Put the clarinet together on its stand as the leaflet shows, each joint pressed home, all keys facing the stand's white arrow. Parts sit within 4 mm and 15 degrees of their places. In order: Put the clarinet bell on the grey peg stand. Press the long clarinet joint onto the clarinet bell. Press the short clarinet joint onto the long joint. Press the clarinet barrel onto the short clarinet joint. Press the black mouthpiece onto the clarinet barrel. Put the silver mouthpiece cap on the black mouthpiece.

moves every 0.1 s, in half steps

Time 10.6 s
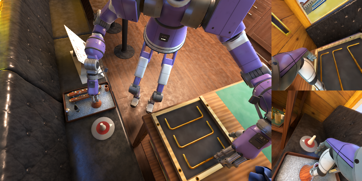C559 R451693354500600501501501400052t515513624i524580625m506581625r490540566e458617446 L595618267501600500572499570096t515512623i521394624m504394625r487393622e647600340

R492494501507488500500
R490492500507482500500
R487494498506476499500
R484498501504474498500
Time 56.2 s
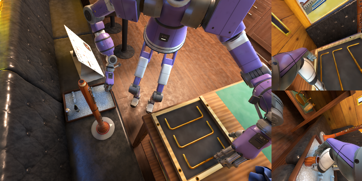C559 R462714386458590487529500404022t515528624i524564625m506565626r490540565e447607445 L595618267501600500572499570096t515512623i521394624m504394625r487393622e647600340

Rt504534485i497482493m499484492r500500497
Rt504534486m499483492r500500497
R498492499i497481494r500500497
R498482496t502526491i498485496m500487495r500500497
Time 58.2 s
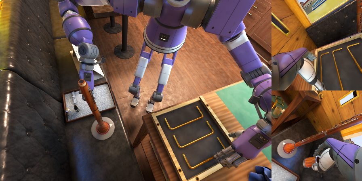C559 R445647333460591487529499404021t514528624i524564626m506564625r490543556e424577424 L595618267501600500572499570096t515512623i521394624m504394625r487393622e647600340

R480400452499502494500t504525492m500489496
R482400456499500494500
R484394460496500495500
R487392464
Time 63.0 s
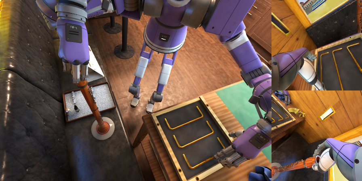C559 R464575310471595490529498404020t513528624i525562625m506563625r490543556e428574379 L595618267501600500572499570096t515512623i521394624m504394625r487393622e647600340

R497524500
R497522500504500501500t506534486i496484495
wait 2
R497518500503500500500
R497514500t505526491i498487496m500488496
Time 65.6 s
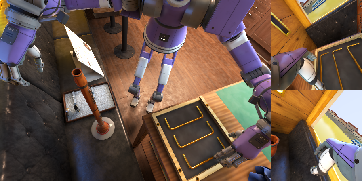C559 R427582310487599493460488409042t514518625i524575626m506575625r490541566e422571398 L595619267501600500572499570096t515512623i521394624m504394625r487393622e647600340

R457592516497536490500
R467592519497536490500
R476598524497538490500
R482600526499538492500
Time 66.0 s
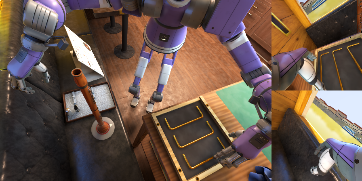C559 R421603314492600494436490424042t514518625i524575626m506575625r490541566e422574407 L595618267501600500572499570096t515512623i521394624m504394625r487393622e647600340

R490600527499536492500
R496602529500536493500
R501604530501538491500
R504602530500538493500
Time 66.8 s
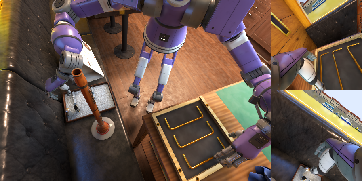C559 R421647328500600497405499470042t514518625i524575626m506575625r490541566e425587410 L595618267501600500572499570096t515512623i521394624m504394625r487393622e647600340

R504606530502536497500
R498604528502536497500
R494604525503536500500e524550483
R492608526503538500500
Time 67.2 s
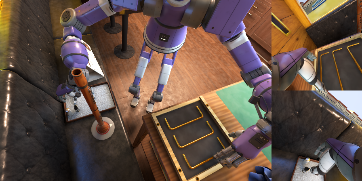C559 R421670334501600499400501496042t514518625i524575626m506575625r490541566e430598407 L595618267501600500572499570096t515512623i521394624m504394625r487393622e647600340

R485606524502538501500
R481606521502538501500
R478596517502534501500
R480584515502530501500
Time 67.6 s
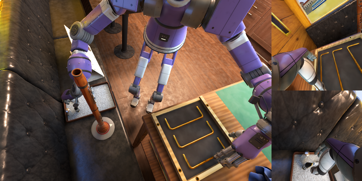C559 R417692338501600500403501523042t514518625i524575626m506575625r490541566e438610401 L595618267501600500572499570096t515512623i521394624m504394625r487393622e647600340

R480560511499522502500
R485540507499514502500
R493520503
R500506500500502500500
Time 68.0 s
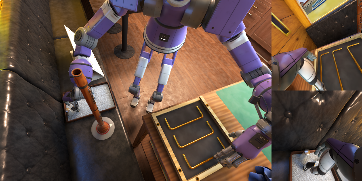C559 R414699339501600500405501532042t514518625i524575626m506575625r490541566e443615398 L595618267501600500572499570096t515512623i521394624m504394625r487393622e647600340

hold
hold
R498508499
R498520499
R500534500502500501500e514510480
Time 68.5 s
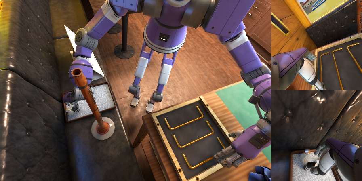C559 R414701339501600500405501532042t514518625i524575626m506575625r490541566e444616397 L595618267501600500572499570096t515512623i521394624m504394625r487393622e647600340

R501544498e519514477
R501548498e524518476
R502548501t501503500i500496500m500497500e527518475
R500540500499500502500t501506500i500494500m500495500
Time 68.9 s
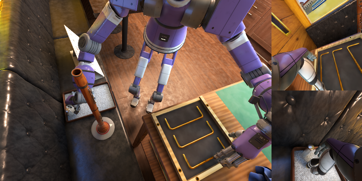C559 R414711339500600500405500532041t515518625i524574626m506575625r490541566e449619391 L595618267501600500572499570096t515512623i521394624m504394625r487393622e647600340

R500534500i500494500m500495500
R500522500t500505500i500494500m500495500
R500510500t500504500i500494500m500495500
R500504500t500504500i500494500m500495500
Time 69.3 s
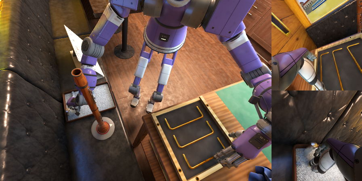C559 R414716339500600500405500532027t515525625i524566626m506568625r490541566e452621388 L595618267501600500572499570096t515512623i521394624m504394625r487393622e647600340

Rt500505500i500494500m500495500
Rt500505500i500494500m500495500
Rt499500500i500498500m500495500
Rt500502499i499497499m500499499
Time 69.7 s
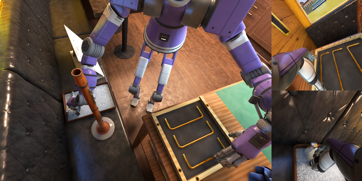C559 R414716339500600500405500532020t515527625i524562626m506563626r490541566e453621388 L595618267501600500572499570096t515512623i521394624m504394625r487393622e647600340

Rt501515496i498491497m500495497r500500499
Rt503529490i498486495m500490495r500500497
Rt504533487i497484494m500487494
Ri497483493m499486494r500500497
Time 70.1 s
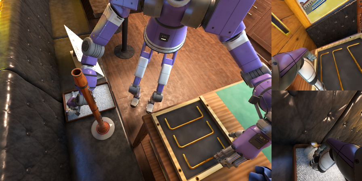C559 R414716339500600500405500532017t515530624i524561626m506562625r490541564e453621388 L595618267501600500572499570096t515512623i521394624m504394625r487393622e647600340

R500492500t504531487r500500497
R500480500500498500500
R498460499501494498500t504531487m500485493r500500497
R500438497501488498500
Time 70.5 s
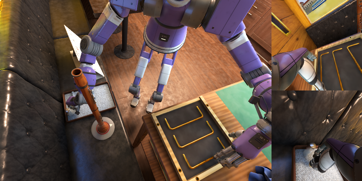C559 R414712339500600500405500530016t515530624i525560626m505562625r490541560e449620391 L595619267501600500572499570096t515512623i521394624m504394625r487393622e647600340

R501416496504478498500t505533485i496481492m500484492r500501497
R503402495505470496500t505534485r500501497e441448546
R503390492506464495500e437436544
R506390492506462492500r500501498e445434540
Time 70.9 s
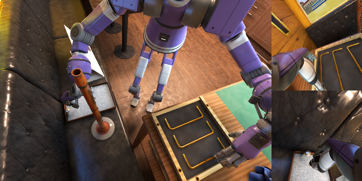C559 R415692338501600503401501510016t515530624i525560626m506562625r490542557e437609401 L595619267501600500572499570096t515512623i521394624m504394625r487393622e647600340

R508388486503462492500e454434534
R510388483503462492500e460434526
R512392479503462492500e465436522
R515392476501460491500
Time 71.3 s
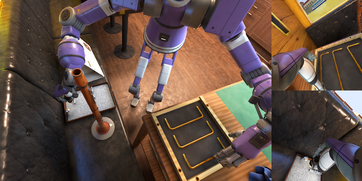C559 R417668335505600507402506482016t515530624i525560626m506562625r490542556e428595408 L595619267501600500572499570096t515512623i521394624m504394625r487393622e647600340

R518394471499460492500
R520396468499462492500
R524396466496462492500
R524400466496462492500
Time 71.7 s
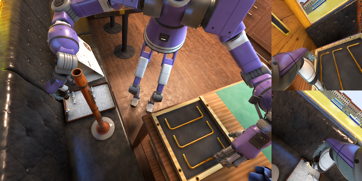C559 R422646328508599507411510455016t515530624i525560626m506562625r490542556e424585410 L595618267501600500572499570096t515512623i521394624m504394625r487393622e647600340

R524400463495462494500
R525404461493462493500
R525404464492462494500
R524406470491462496500e493470495
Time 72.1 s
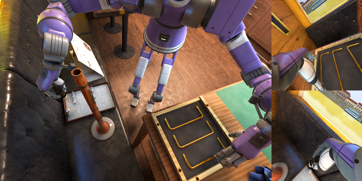C559 R427625321511599505428511432016t515530624i525560626m506562625r490542556e423579409 L595619267501600500572499570096t515512623i521394624m504394625r487393622e647600340

R521406473489462495500
R519404477489462495500
R515406482488464496500
R513408485487464498500
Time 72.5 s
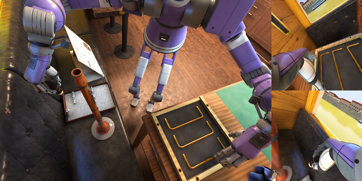C559 R432605316512599500450506414016t515530624i525560626m506562625r490542556e422574408 L595619267501600500572499570096t515512623i521394624m504394625r487393622e647600340

R512408489487464498500
R515406493488462499500
R515408496487462501500
R515410496486464500500
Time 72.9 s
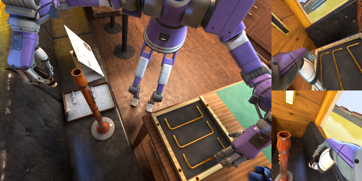C559 R435585314513599494476498403016t515530624i525560626m506562625r490542556e421571406 L595619267501600500572499570096t515512623i521394624m504394625r487393622e647600340

R518412498486464500500
R523414499486464502500
R530420499486464502500
R536424498486464502500e503488465
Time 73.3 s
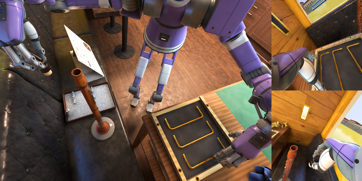C559 R440566313515598488503487401016t515530624i525560626m506562625r490542556e422570400 L595618267501600500572499570096t515512623i521394624m504394625r487393622e647600340

R546432498487464505500t506534485i496480492r500501500
R558442497487464505500
R565464494487464505500
R568480494487466505500
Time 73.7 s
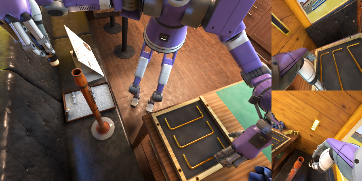C559 R451554312515597482529478407015t515530624i527558625m506562625r490543556e423568391 L595619267501600500572499570096t515512623i521394624m504394625r487393622e647600341

R559504495487470505500
R548520497489474505500
R528526498493482503500
R514522498497490500500
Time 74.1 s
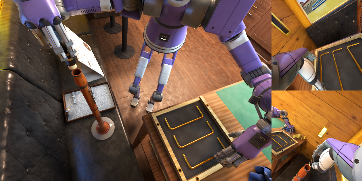C559 R462557311515596477547472416015t515530624i527558625m506562625r490543556e424571389 L595618267501600500572499570096t515512623i521394624m504394625r487393622e647600341

hold
hold
hold
R499508504497512500500
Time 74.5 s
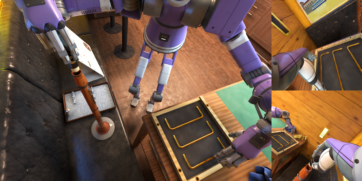C559 R462558311516596477548472417015t515530624i527558625m506562625r490543556e424572389 L595618267501600500572499570096t515512623i521394624m504394625r487393622e647600341

R500514507494520501500t507534485i493481492m500483492
R501514506496514499500
R499510502498506499500
R499506502
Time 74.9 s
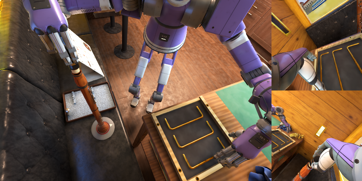C559 R462561312513595473540470413016t517530624i524560626m507562625r490543556e423573395 L595618267501600500572499570096t515512623i521394624m504394625r487393622e647600341

R499504504
R498502506t504534485i497480491m498485493
R497502505
R498502503503500502500
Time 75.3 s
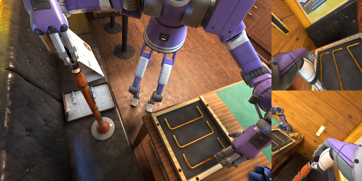C559 R462562313513595473540470413016t518530624i525559626m505561625r490543556e423573397 L595618267501600500572499570096t515512623i521394624m504394625r487393622e647600341

R500502500508500503500
R503502492514500505500
R505500486520500509500
R507500483525500513500
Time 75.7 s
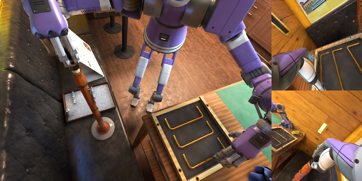C559 R462562312509598482541480411015t518530624i526559626m505561625r490543556e424571390 L595618267501600500572499570096t515512623i521394624m504394625r487393622e647600341

R509502484525500513500t503534485
R506504487522500511500
R503504492514500508500
R502504497
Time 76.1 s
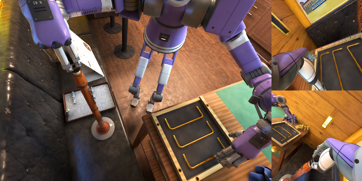C559 R463562310502600497542497409015t517530624i526559625m505561625r490543556e427567379 L595618267501600500572499570096t515512623i521394624m504394625r487393622e647600341

hold
hold
R500506500t502534485i494480491
R500510497
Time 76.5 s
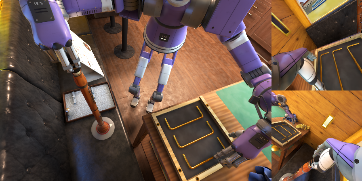C559 R463563310501600498542497409016t516530624i523560626m505561625r490543556e427567378 L595618267501600500572499570096t515512623i521394624m504394625r487393622e647600341

R500514497502500501500
R500516497i498480492m501485493
R500516497
R498520499502500501500
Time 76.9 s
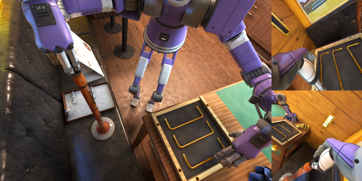C559 R463564310501600498542498409016t516530624i522561626m505561625r490543556e427568378 L595618267501600500572499570096t515512623i521394624m504394625r487393622e647600341

R498524499
R498526499
R498522499503500500500t502534486
R498524499t503534485i499481492
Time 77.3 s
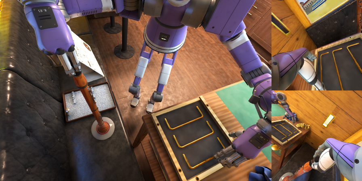C559 R463565310501600499542498409016t516530624i522560626m505561625r490543556e427568379 L595618267501600500572500570096t515512623i521394624m504394625r487393622e647600341

hold
hold
hold
R498520499
R498516499t501526490i497487495m500488495
